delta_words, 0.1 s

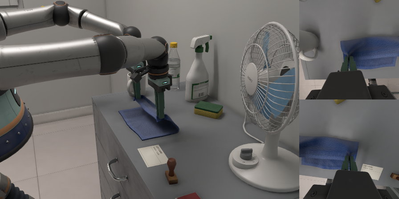R 32 444 884, 6 100 3, 45 0 -89, 3. L -50 442 1042, 6 100 3, 45 0 -89, 3. Camera 513, 0 40 91, 100 1 0

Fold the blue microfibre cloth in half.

R left 18 down 9 near 10 tipnear 1 cw 1 tipleft 2 close 1 L left 19 down 10 near 11 tipnear 1 cw 1 tipleft 2 close 3
